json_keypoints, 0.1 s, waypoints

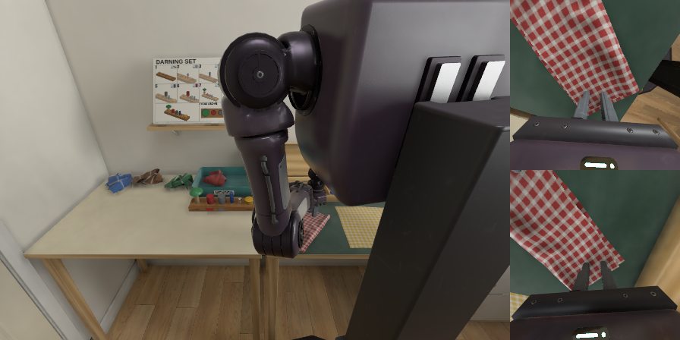R 472 -104 814, 0 0 -100, 99 11 0, 20. L 352 41 814, 0 0 -100, -99 -11 0, 20. Base. Camera -291 289 1482, 86 -16 -48, -19 -98 -2
{"right": {"points": [472.4, -103.7, 934.4, 452.4, -106.3, 814.4, 492.0, -101.8, 814.3]}, "left": {"points": [352.1, 40.4, 934.5, 332.0, 38.5, 814.5, 371.8, 43.0, 814.4]}, "base": [0.0, 0.0, 0.000]}

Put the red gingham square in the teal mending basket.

{"right": {"points": [472.7, -103.3, 941.2, 452.9, -105.6, 821.2, 492.5, -101.4, 821.2]}, "left": {"points": [352.7, 40.1, 941.2, 332.7, 38.4, 821.2, 372.5, 42.6, 821.2]}, "base": [-0.2, -0.6, 0.000]}
